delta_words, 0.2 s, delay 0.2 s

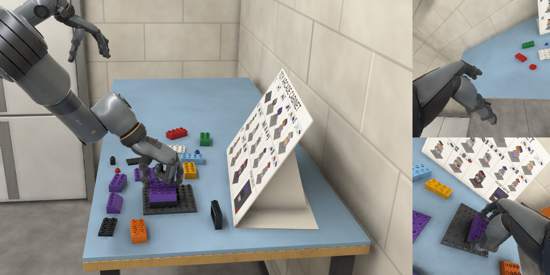R -95 568 1046, 1 100 1, 100 -1 -4, 37, tips 16 10 124, 27 82 125, 6 45 64, -14 43 57. L -361 368 1513, 0 100 0, -79 0 -61, 96, tips 17 13 122, 29 -106 123, 6 -107 125, -18 -107 121. Base. Camera 617, 1 39 92, 100 -2 0

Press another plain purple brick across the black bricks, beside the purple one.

R down 18 away 1 tipleft 1 close 15t504543489i496459487m500500500r500500500 L right 1 B500500500
